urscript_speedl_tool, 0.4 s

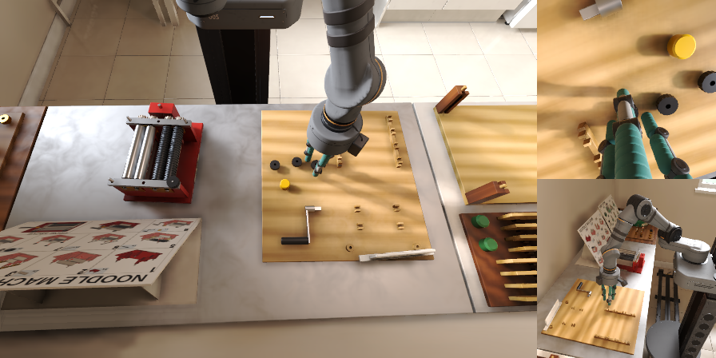R 142 602 290, 0 100 0, -92 0 -38, 38. Base. Camera 632, 2 93 38, 100 -2 0

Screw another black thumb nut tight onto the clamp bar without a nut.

speedl(in_tool([0.001, 0.001, 0.002, 0.00, 0.00, 0.00]), a=5)
rq_move(216)
set_base([0.000, 0.000, 0.000])
